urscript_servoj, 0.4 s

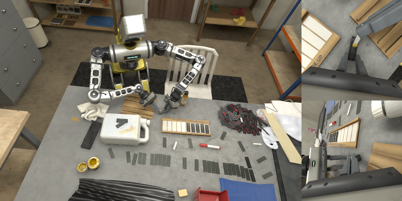R joints 71 17 -96 115 19 -60 122, 416 115 757, 58 57 -58, 12 -76 -63, 1. L joints 75 60 -86 111 -90 67 -33, 413 186 724, 5 -34 -94, -99 -13 0, 23. Torso joints 241. Base. Camera 1090 -158 1848, -56 18 -81, 25 97 4
servoj([1.2460, 0.2949, -1.6815, 2.0059, 0.3272, -1.0550, 2.1226]) # right
rq_move(252) # right
servoj([1.3071, 1.0419, -1.5026, 1.9458, -1.5676, 1.1762, -0.5768]) # left
rq_move(202) # left
set_torso([0.241])
set_base([0.000, 0.000, 0.0000])

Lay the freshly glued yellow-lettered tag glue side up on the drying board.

servoj([1.2600, 0.3692, -1.6925, 2.0484, 0.3471, -1.0452, 2.1021]) # right
rq_move(254) # right
servoj([1.3063, 1.0415, -1.5031, 1.9432, -1.5671, 1.1763, -0.5784]) # left
rq_move(255) # left
